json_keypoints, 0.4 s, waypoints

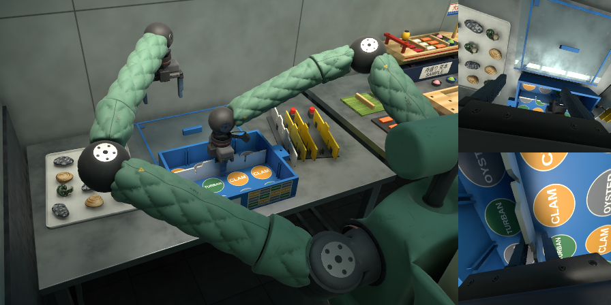R 654 253 27, 0 0 -100, -100 0 0, 28. L 833 393 253, 0 0 -100, 0 -100 0, 110. Base. Camera -316 689 929, 71 -34 -61, -41 -91 4
{"right": {"points": [653.5, 253.4, 146.9, 677.8, 253.1, 26.9, 629.9, 253.3, 26.8]}, "left": {"points": [833.2, 393.1, 373.0, 833.0, 328.3, 252.9, 832.9, 458.3, 253.1]}, "base": [0.0, 0.0, 0.000]}

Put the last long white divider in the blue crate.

{"right": {"points": [655.1, 247.9, 266.6, 679.4, 247.8, 146.7, 631.6, 247.5, 146.5]}, "left": {"points": [833.2, 393.0, 373.1, 832.9, 328.3, 253.0, 832.8, 458.3, 253.2]}}
